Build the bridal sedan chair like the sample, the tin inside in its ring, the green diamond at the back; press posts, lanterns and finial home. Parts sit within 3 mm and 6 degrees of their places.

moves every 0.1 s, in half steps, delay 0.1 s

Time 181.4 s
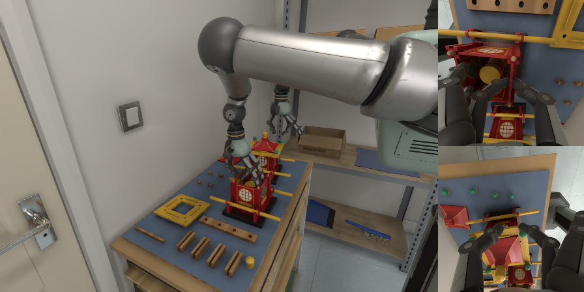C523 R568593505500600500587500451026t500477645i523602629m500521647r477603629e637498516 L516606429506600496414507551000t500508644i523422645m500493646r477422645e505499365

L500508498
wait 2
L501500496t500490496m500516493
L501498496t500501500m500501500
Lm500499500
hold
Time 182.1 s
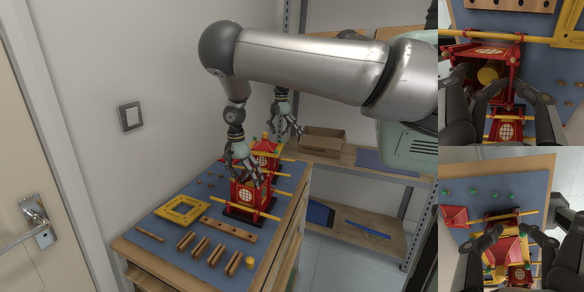C523 R568593505500600500587500451026t500477645i523602629m500521647r477603629e637498516 L516608429506600496414507551000t500510645i523422645m500492647r477422645e505501365

Lt500500499m500500499
Lt500501500i500498499m500499500r500498499
Lt500505500i500497499m500496500r500497499
Lt500505500m500495500
Li500495498m500497500r500495498
Lt500502500i500488493r500488493
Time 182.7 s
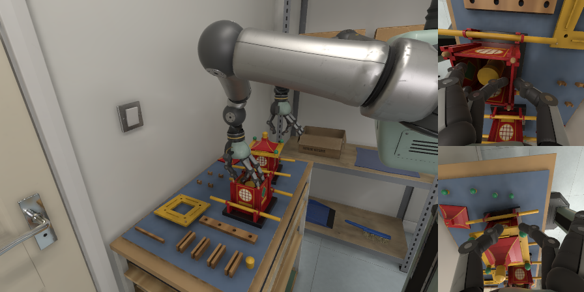C523 R568593505500600500587500451026t500477645i523602629m500521647r477603629e637498516 L516608429506600496414507551009t500514644i523419644m500487646r477419644e505501365

Li500486492r500486492
L503496497r500488493
L505486495500500500500i500487491r500488492
L508474494i500485488r500485489
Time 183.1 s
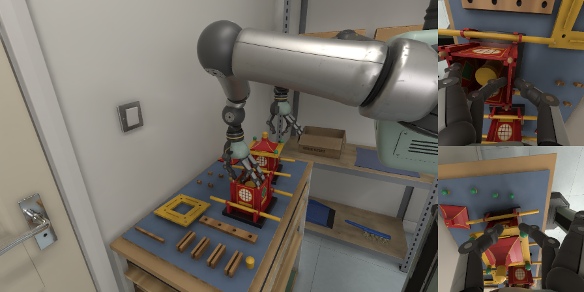C523 R568593505500600500587500451026t500477645i523602629m500521647r477603629e637498516 L515608429506600497414506551011t500515644i523413641m500487646r477413641e505501365

L506456491i500483487r500484488
L497438493i500490492r500490492
L483442492i500497498m500499500r500497497
L468458488
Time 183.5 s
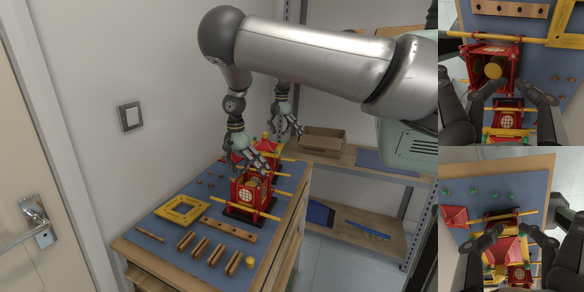C523 R569593505500600500587500451026t500477645i523602629m500521647r477603629e637498516 L515598428505600497414506551011t500515644i523397629m500487646r477398630e505495363

L456486486
L453512483r500499500
L465524484
L478522489
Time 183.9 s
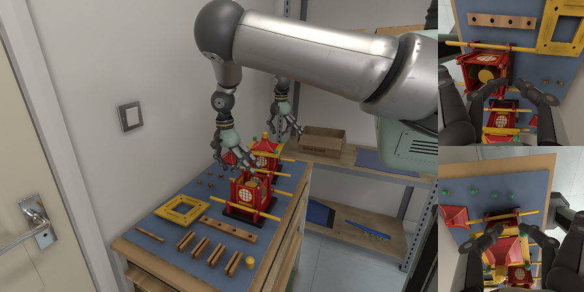C523 R568593505500600500587500451026t500477645i523602629m500521647r477603629e637498516 L506597426506600496414507551012t500515644i523398630m500486647r477397629e504494359

L491514494i500500499
hold
Li500499499
hold
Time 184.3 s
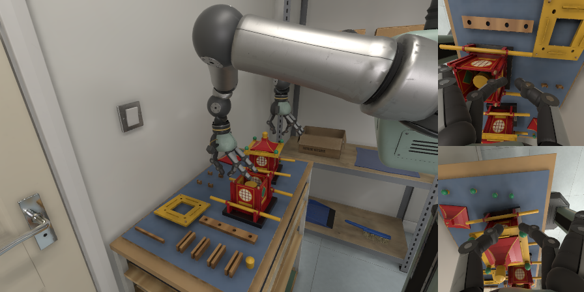C523 R569593505500600500587500451026t500477645i523602629m500521647r477603629e637498516 L504599425506600496414507551012t500515644i523401632m500486647r477397629e503496359

hold
Lt500506503i500499499m500494502r500503502
Lt500524506i500508506m500477505r500511508
Lt500542505i500517511m500459504r500520513
Lt500550500i500522513m500456500r500523514
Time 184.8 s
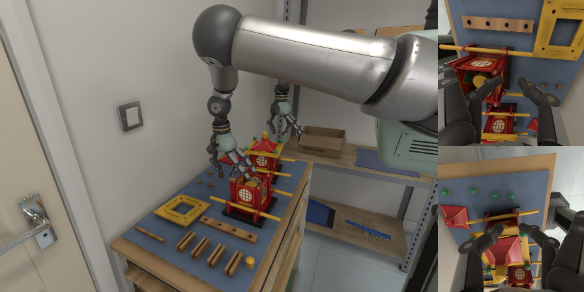C523 R568593505500600500587500451026t500477645i523602629m500521647r477603629e637498516 L504599425506600496414507551036t500527649i523405636m500473650r477404634e503496359

Lt500542495i500515507m500461495r500519510
Lt500527494i500507502m500476495
Lt500514495r500505502
Lt500507497i500500499
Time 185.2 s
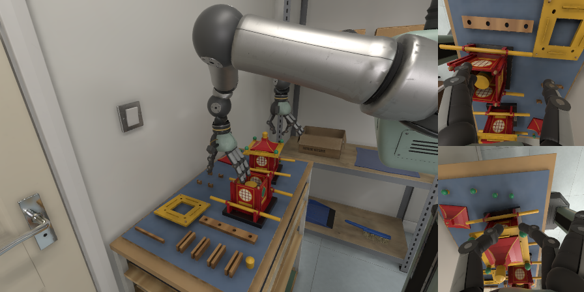C523 R568593505500600500587500451026t500477645i523602629m500521647r477603629e637498516 L504599425506600496414507551126t500572647i523426647m500429648r477425646e503496359

Lt500502499i500501500m500499499r500502500
L499488496t500497499i500505500m500504499r500505500
L493474494500498500500t500493500i500508500m500507500r500508500
L474468490500488502500t500490500i500510500m500510500r500510500
